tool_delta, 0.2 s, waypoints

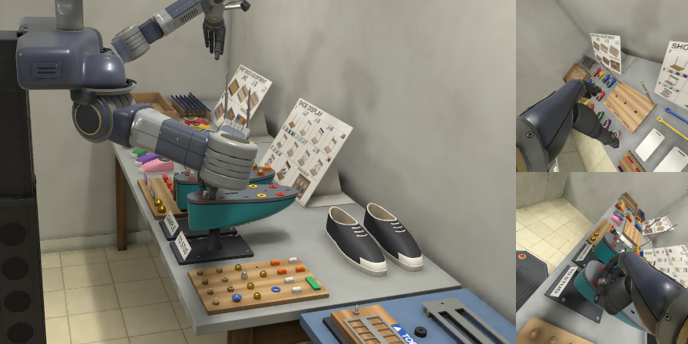R -99 600 1473, -2 100 5, -38 -5 92, 5, tips 17 33 106, 19 60 108, 7 45 63, -10 42 57, -22 42 52. L -116 324 2089, 0 100 0, -1 0 -100, 96, tips 15 12 123, 21 -106 124, 4 -106 125, -13 -107 122, -28 -104 102. Base. Camera 753, 2 33 94, 100 -6 0

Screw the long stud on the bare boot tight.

R500499501500498535495t501508496i501492496m500500500r500501499l500500500 L501499500500500500500 B500500500
